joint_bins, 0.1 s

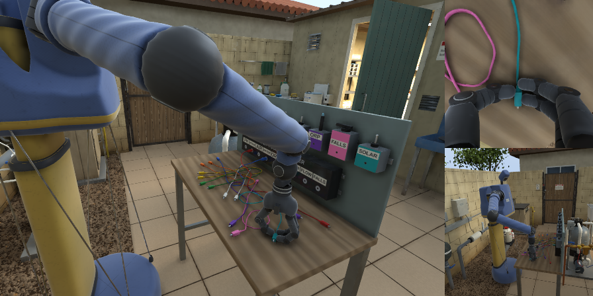R joints 66 63 -94 91 -64 -11 163, 674 -537 2, 0 1 -100, 68 -73 -1, 6, tips 0 -17 158, 15 7 160, -15 15 160. Torso joints 868. Base. Camera 278 -1074 550, 31 89 -33, 94 -33 2

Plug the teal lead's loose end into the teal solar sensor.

128 128 128 128 128 128 128 0 128 130 126 128 127 127 128 126 127 128 128 128 128
